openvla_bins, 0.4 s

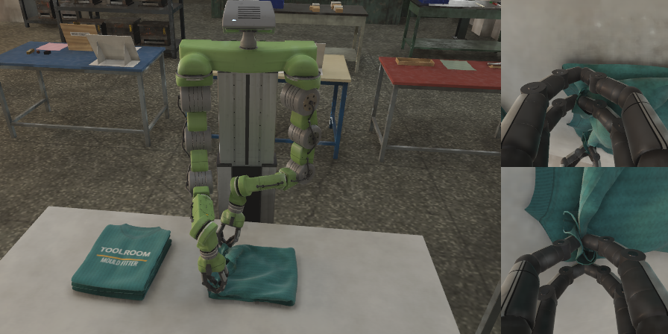R -117 421 1468, 14 86 49, 98 -6 -17, 0, tips 18 -10 147, 18 5 147, -18 4 146, -18 -4 147. L -96 307 1659, -24 93 29, 96 26 -3, 0, tips 18 1 146, 18 -8 148, -18 -12 147, -18 -1 144. Base. Camera 1160, 1 -86 -51

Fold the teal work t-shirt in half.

126 134 130 127 130 125 0 128 128 128 128 128 128 128 128 128 128 128 128 127 131 134 128 129 127 0 128 128 128 128 128 128 128 128 128 128 128 128 128 128 128
